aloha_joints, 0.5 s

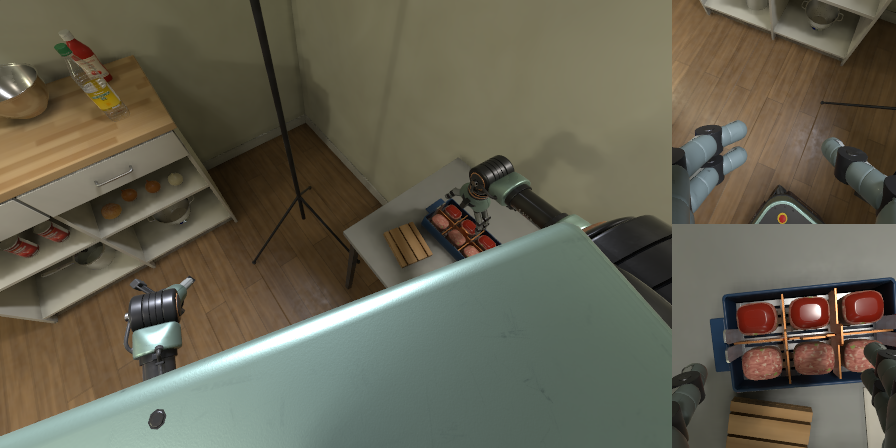R joints -15 50 92 -144 73 -7, 365 -552 155, 7 -22 -97, -98 -22 -2, 126, tips 0 -72 146, 12 71 147, -12 71 147. L joints -20 6 115 -13 -71 130, 399 327 169, 41 29 -87, 58 -82 0, 60, tips 0 39 145, 12 -37 147, -12 -38 147. Torso joints 935. Base. Camera 111 -24 877, 43 -16 -89, -35 -94 0
[-0.357, 0.106, 2.015, -0.230, -1.246, 2.271, 0.47, 0.000, 0.039, 0.145, 0.012, -0.037, 0.147, -0.012, -0.038, 0.147, -0.259, 0.871, 1.601, -2.514, 1.277, -0.131, 1.00, 0.000, -0.072, 0.146, 0.012, 0.071, 0.147, -0.012, 0.071, 0.147, 0.935, 0.000, 0.000, 0.000]

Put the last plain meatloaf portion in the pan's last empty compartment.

[-0.355, 0.106, 2.014, -0.230, -1.247, 2.271, 0.47, 0.000, 0.040, 0.145, 0.012, -0.037, 0.146, -0.012, -0.037, 0.146, -0.567, 1.163, 1.892, -2.669, 1.239, 0.270, 1.00, 0.000, -0.075, 0.146, 0.012, 0.074, 0.147, -0.012, 0.074, 0.147, 0.935, 0.000, 0.000, 0.000]
